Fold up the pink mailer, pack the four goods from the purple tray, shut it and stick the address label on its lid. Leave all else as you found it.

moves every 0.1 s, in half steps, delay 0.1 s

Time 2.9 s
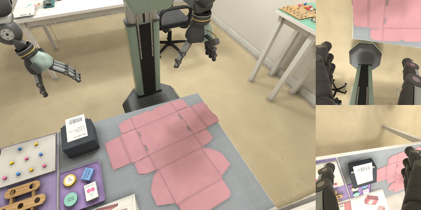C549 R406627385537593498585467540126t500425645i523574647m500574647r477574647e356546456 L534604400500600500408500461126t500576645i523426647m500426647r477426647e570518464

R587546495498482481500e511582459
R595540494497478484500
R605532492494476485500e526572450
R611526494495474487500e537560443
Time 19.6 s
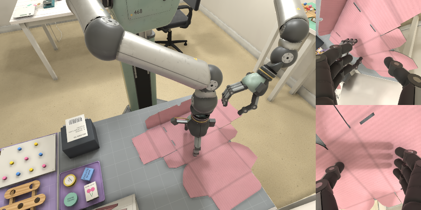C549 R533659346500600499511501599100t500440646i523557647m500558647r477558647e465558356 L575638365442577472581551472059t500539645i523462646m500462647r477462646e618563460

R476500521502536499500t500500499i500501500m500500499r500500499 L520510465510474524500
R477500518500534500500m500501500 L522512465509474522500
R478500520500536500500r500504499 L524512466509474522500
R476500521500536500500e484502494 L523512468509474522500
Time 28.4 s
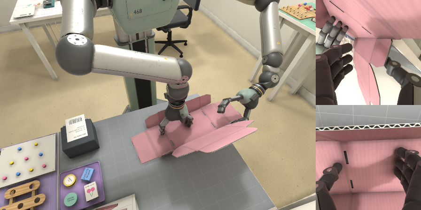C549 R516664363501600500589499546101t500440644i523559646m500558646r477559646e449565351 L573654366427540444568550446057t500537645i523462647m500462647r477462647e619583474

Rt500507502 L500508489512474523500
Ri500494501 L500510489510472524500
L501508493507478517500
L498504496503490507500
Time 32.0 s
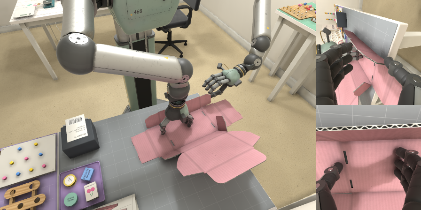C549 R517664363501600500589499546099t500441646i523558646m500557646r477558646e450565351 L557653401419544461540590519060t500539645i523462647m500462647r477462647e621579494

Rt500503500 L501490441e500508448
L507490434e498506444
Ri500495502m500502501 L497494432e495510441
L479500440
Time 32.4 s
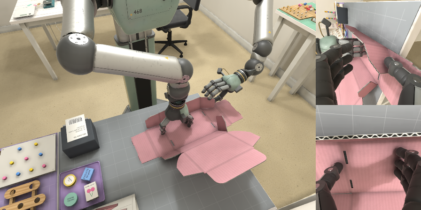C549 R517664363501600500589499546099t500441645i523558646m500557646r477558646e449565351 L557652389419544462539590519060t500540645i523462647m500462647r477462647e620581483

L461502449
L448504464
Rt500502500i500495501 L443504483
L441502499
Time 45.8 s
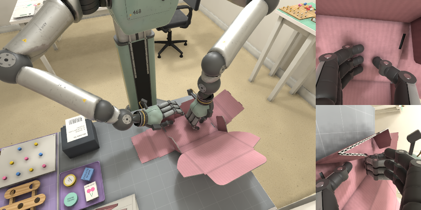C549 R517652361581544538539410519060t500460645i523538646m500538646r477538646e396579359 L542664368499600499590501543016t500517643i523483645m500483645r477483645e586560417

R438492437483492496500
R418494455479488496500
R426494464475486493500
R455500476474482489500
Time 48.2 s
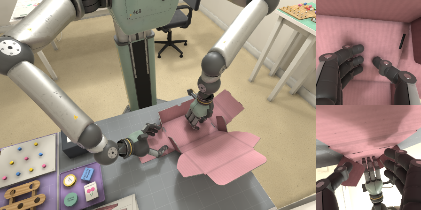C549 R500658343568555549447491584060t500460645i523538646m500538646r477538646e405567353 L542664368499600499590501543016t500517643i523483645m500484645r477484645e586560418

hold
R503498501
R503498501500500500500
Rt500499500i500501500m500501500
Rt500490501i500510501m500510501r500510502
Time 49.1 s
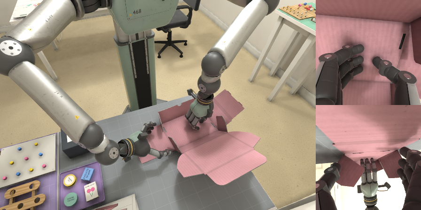C549 R500658343567556549444496583126t500420640i523582642m500582642r477582642e406567353 L542664368499600499590501543016t500517643i523483645m500484645r477484645e586560418

Rt500478486i500521487m500520487r500520487
Rt500488491
Ri500505496m500505496
hold
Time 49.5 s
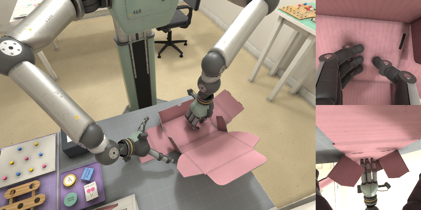C549 R500658343567556549444496583126t500399626i523602629m500602629r477601629e406567353 L542664368499600499590501543016t500517643i523483645m500484645r477484645e586560418

R505500502501498502500
R523502508509496505500
R543504514517494508500
R547504523
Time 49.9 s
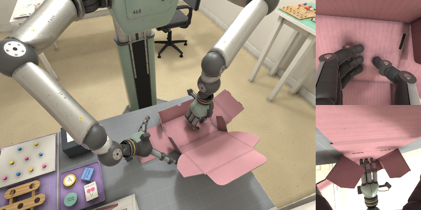C549 R506659345564554555441488580126t500397625i523603629m500602628r477601629e412569352 L542664368499600499590501543016t500517643i523483645m500484645r477483645e586560418

R535502531501498502500
R512500538494500496500
R497496543489504494500
R496496541486514493500
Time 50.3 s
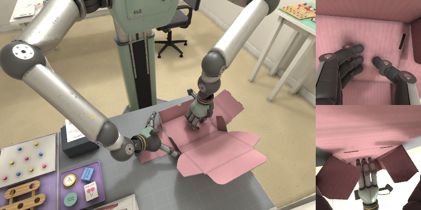C549 R508659352565555552442492581126t500397624i523603629m500602628r477601629e409569352 L542664368499600499590501543016t500517643i523483645m500484645r477483645e586560417

R505498533486520493500t500501501r500499500
R511498521491522495500t500503502i500498501m500499501
R514498512494518496500t500502501m500498501r500498501
R510498502497510499500t500502501i500499500m500499500
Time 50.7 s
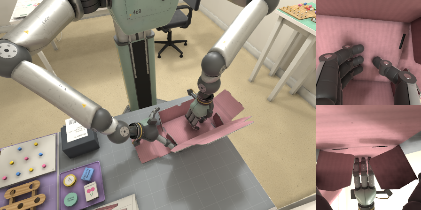C549 R510659356575556537455501590126t500398625i523600630m500601629r477598631e400570356 L542664368499600499590501543016t500517643i523483645m500484645r477483645e586560418

R506496498t500503503i500500501m500499501r500499501
R502496495t500505505i500499501m500499501r500498502
R500496496t500505504i500499501
R500496496500500500500t500506505i500497502m500498502r500497502
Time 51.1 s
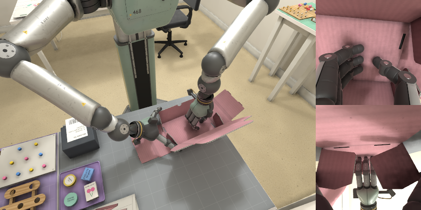C549 R510658355575556536456500590126t500401628i523599631m500600631r477597633e399570356 L542664368499600499590501543016t500517643i523483645m500484645r477483645e586560418

R502496495t500506504m500498502
R502496495t500506505i500496503m500496503r500495503
R502496495
R502496495501500502500m500496502r500496503
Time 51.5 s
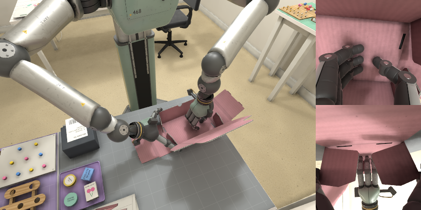C549 R510658354575556536456500590126t500406632i523596633m500596633r477594634e400570356 L542664368499600499590501543016t500517643i523483645m500484645r477483645e586560418

R502496495t500504503i500496502m500496502r500495503
R503496497
R501496497500500500500i500496502m500497502r500495502 L505512507
Rt500504503i500496502m500496502r500495503 L505482507t500506502i500495501m500495501r500495501
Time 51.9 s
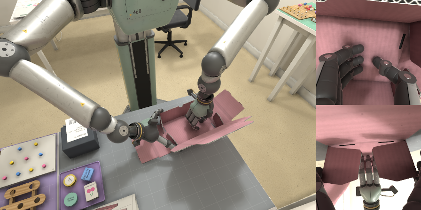C549 R510657353574556537456499590126t500409634i523592636m500592636r477589637e400569356 L543664368500600500590500543018t500518643i523482646m500482646r477482646e586560418

R502498499r500495502 L504446505t500508502i500493501m500493501r500493501
Rt500509506i500494503m500494503r500494504 L501416502t500507501i500494500m500493500r500493500e507446506
Rr500493504 L505408507499500503500t500503500i500498500m500498500r500498500e510426513
Ri500496502m500496502 L522420510494500511500t500504500i500497500m500497500r500497500e535440535
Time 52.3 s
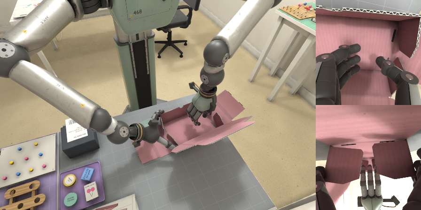C549 R510657352574556537456499590126t500413637i523587638m500587638r477587638e400569356 L543650368499600499590501543031t500525645i523476646m500476646r477476646e588549420

Rt500506503i500497502m500496502r500494503 L540434513492500521500t500507500i500494500m500494500r500494500e566464563
Rt500505503i500497502r500495503 L557444517488500529500t500510500i500491500m500491500r500491500
Rr500495503 L562450519486500532500t500502500i500499500m500499500r500499500
Ri500498501m500498501r500495503 L566456522484500533500t500502500i500498500m500498500r500498500
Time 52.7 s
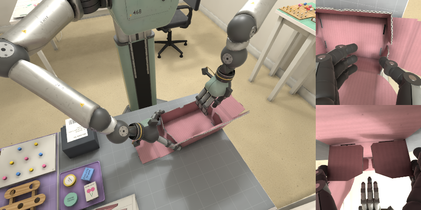C549 R510657353574556537456499590126t500416639i523584640m500584640r477585640e400569356 L554637371480598491588522542044t500531645i523470646m500470646r477470646e605545437

Rt500504502i500498501r500494503 L569462525484500533500t500504500i500496500m500496500r500496500
Ri500498501m500497502r500493503 L576472531484500535500t500508500i500492500m500492500r500492500
Ri500498501 L580482533484500535500t500511500i500489500m500489500r500489500
L582486535484500533500t500512500i500488500m500488500r500488500e533524599
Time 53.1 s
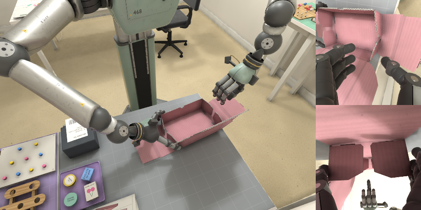C549 R510657353574556537456499590126t500418640i523582641m500582641r477582641e400569356 L569631376457588480579548537054t500536645i523464646m500465646r477465646e619550462

Rr500495503 L583488536484500533500t500513500i500488500m500488500r500488500
Rm500498501 L572498532484500533500t500513500i500488500m500488500r500488500
L559510525486500532500t500513500i500488500m500488500r500488500
Ri500499501m500497502 L541522515486500532500
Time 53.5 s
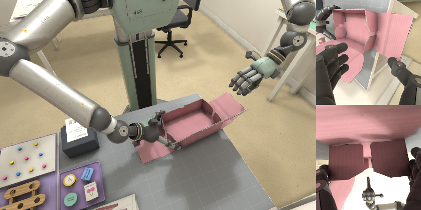C549 R510656353574556537456499590126t500418640i523581641m500581641r477582642e399569356 L586630383435569469562572529085t500552645i523449647m500449647r477449647e623556479

L528532510484500533500
Rm500497502 L521536508486500532500
Rt500503502i500499501m500496502 L516534506487500530500
Ri500499501m500495502 L503528501489498524500
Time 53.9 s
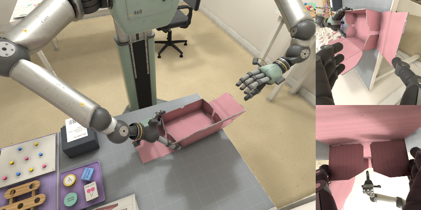C549 R510657353574556537456499590126t500418640i523580642m500581642r477582642e400569356 L590637384421549463544587521092t500555645i523446647m500446647r477446647e623565481

Ri500498501 L492526497489498520500
Rt500504502m500494503r500495503 L482520494492500517500
Ri500498501r500495503 L477518492493500514500
L476516491493500514500
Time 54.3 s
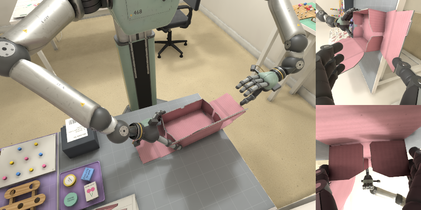C549 R510657352574556537456499590126t500418641i523579643m500579643r477581643e399569356 L588641383416538461534592516094t500558645i523446647m500446647r477446647e622572480

Rm500494503 L472516490493500514500
Rt500505503m500493503 L477510492494500511500
Rt500505503i500499501m500493503 L483504496t500495501
Rm500493503 Lt500494501
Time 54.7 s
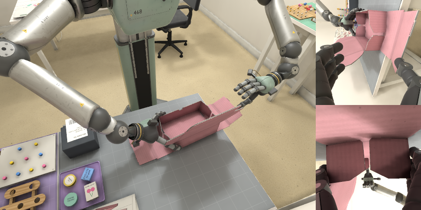C549 R510657352574556536457499590126t500418641i523578644m500578643r477578644e399569356 L586643382415533459530595514096t500559644i523446647m500446647r477446647e621576479

Rt500507503i500498501m500492503
Rt500507504i500497501m500492504 Lt500494502
Ri500496502 L488500498t500494502
L505498507t500494502
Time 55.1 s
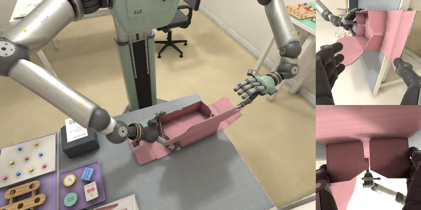C549 R509657352574556536457499590126t500417641i523577645m500579644r477578644e399569356 L586643382415533459530595514093t500557645i523446647m500446647r477446647e621576479

L522500517500500504500t500494501
Rt500509504i500496501r500493503 L529514518500498500500t500498500
Rt500506503i500498501m500496502r500494503 L522528515502500495500t500502499
Rt500505502i500499500m500498501r500496502 L509520507
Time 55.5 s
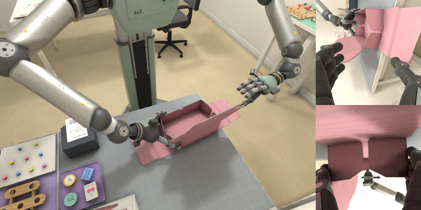C549 R510657353574556536456499590126t500420642i523575645m500576645r477576645e399569356 L591647385415533459530594514090t500553645i523446647m500446647r477446647e621576479

Rt500503502m500499500r500498501
Rt500503501i500501500m500501500r500498501 Lt500502500
Rt500502501
Ri500501500m500501500r500499501
Ri500502499m500499500
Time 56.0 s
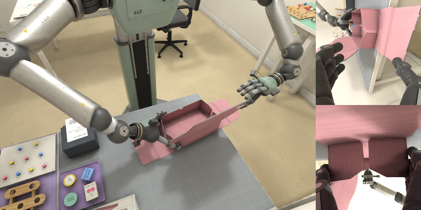C549 R510657353574556537456499590126t500419642i523577645m500579644r477577645e400569356 L591647385415534459531594515093t500556645i523446647m500446647r477446647e621576478

Rt500501501 L478494499501498497500
Rr500498501 L439488495504496494500e503490518
L414484493505496491500
L411482490503496492500
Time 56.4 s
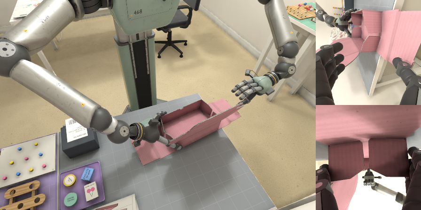C549 R510657353574556537456499590126t500418642i523578644m500578644r477578645e400569356 L578645383418539458535592518093t500557645i523446647m500446647r477446646e622574482

L410488484503498492500
Rr500498500 L416496477504498494500
L425500473502500495500
L437502475501500497500
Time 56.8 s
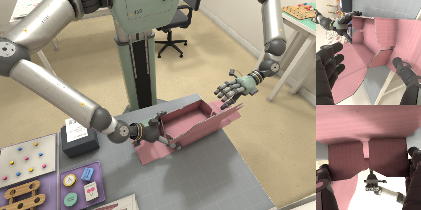C549 R510657353574556537456499590126t500418642i523578644m500578644r477577645e400569356 L563645379420543459538590520093t500557645i523446647m500446647r477446646e621576480

L448500479e496506469
L461500484
L467498484
L467500484
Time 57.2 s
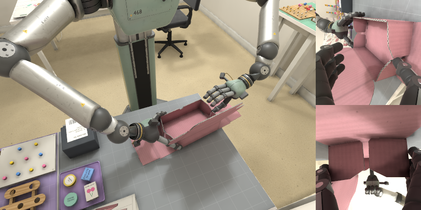C549 R510657353574556537456499590126t500418642i523578644m500579644r477577644e400569356 L553645374420544459539590520093t500557645i523446647m500446647r477446646e620577475

L474500489
L488500497
Lt500499500
L499498503
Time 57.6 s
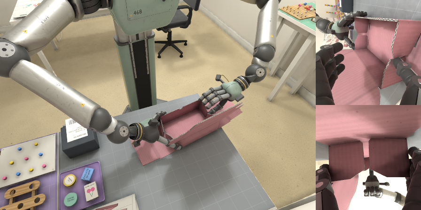C549 R510657353574556537456499590126t500418642i523578644m500579644r477577644e400569356 L551645373420543459539590520093t500556645i523446647m500446647r477446646e620578473

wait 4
L500500504
hold
hold
hold
L522490515502498495500
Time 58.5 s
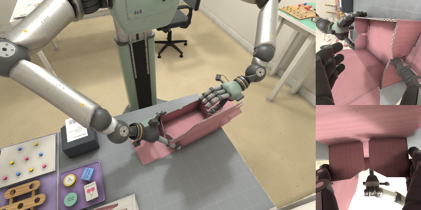C549 R510657353574556537456499590126t500418642i523578644m500579644r477577644e400569356 L551645373420543459538590520093t500556645i523446647m500446647r477446646e620578473

L547482530503498492500
L570478537502498495500
L582484539
L591488540
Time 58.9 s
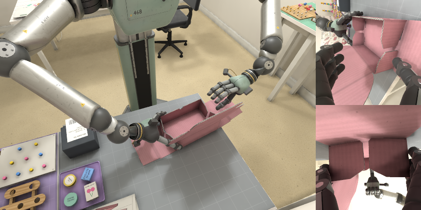C549 R510657353574556537456499590126t500418642i523578644m500579644r477577645e400569356 L567642381422547458542588522092t500556645i523446647m500446647r477446646e622573482

L594492542
L589506540499500503500
L581526537497500503500e501496506
L562548528496500506500
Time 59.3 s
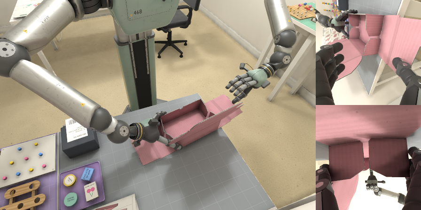C549 R510657353574556537456499590126t500418642i523578644m500579644r477577645e400569356 L584644388422545457540589521092t500556645i523446647m500446647r477446646e623571488

L535560516495500509500
L504558500496500510500
L482540488495500509500
L465520480495500509500
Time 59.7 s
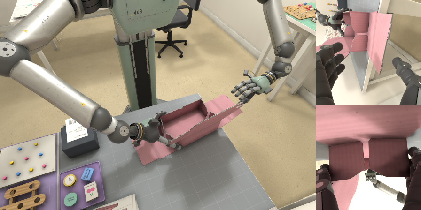C549 R510657353574556537456499590126t500419642i523578644m500579644r477577644e400569356 L587656388418537456533593518092t500556645i523446647m500446647r477446646e621578483

L460502478495500509500
L471496484496500506500
hold
L498498501
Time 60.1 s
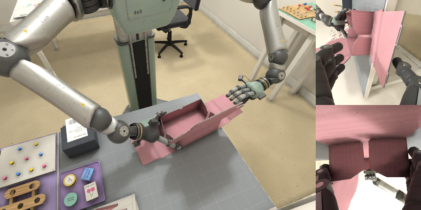C549 R510657353574556537456499590126t500418642i523578644m500579644r477577645e400569356 L582656386417533455529594516092t500556645i523446647m500446647r477446646e620581481

hold
L496496500498500501500
L485484491496500506500
L473472483496500510500
L468464481494500511500
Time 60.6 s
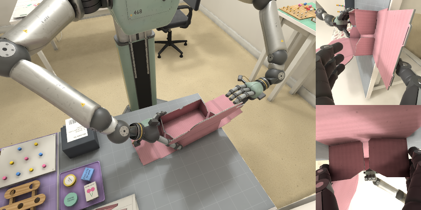C549 R510657353574556537456499590126t500418642i523578644m500579644r477577645e400569356 L579653384416529455526596514092t500556645i523446647m500446647r477446646e620583481

L466462482492500512500
L467464484493500514500
L465468484493500514500
L465470484490500517500
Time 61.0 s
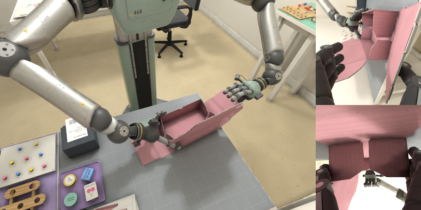C549 R510657353574556537456499590126t500418642i523578644m500579644r477577644e400569356 L572645379413518454516598509093t500556645i523446647m500446647r477446646e619585482

L470474485487500521500r500501500
L470480487485500526500t500496500i500502500m500502500r500502500
L470486487486500528500t500494500i500503500m500503500r500504500
L470496487487500525500t500494500m500504500
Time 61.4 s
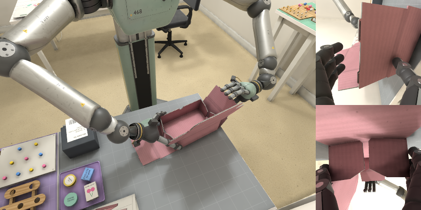C549 R510657353574556536456499590126t500418642i523578644m500579644r477577644e400569356 L566641376412498453499600499089t500554645i523447647m500447646r477447646e615594480

L474502485489498520500t500500501m500502500r500502500
L483506490494498511500t500502500
L492504497t500498500i500503500m500502500r500503500
L495504498t500494500i500505500m500505500r500505500
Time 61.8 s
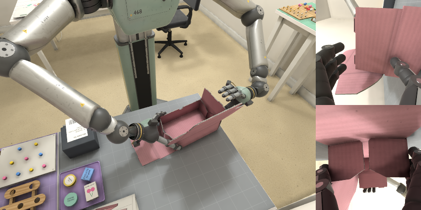C549 R510657352574556536457499590126t500418642i523578644m500579644r477577645e399569356 L563641374413488453490599494084t500551645i523449647m500449646r477450646e612601478

L496506500t500493500i500505500r500505500
L496506500500500500500t500490500i500507500m500507500r500507500
L494504501t500493500i500505500
L494504501499500498500t500492500i500506500m500506500r500506500
